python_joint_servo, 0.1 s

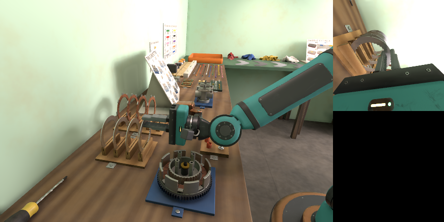R joints -26 1 122 32 -38 63, 773 271 113, 99 13 0, 0 1 100, 12. Camera 532 744 371, 32 -86 -39, -93 -36 1
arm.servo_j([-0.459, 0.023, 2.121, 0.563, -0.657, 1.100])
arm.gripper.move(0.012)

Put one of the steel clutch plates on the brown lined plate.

arm.servo_j([-0.450, -0.016, 2.076, 0.575, -0.548, 1.094])
arm.gripper.move(0.000)
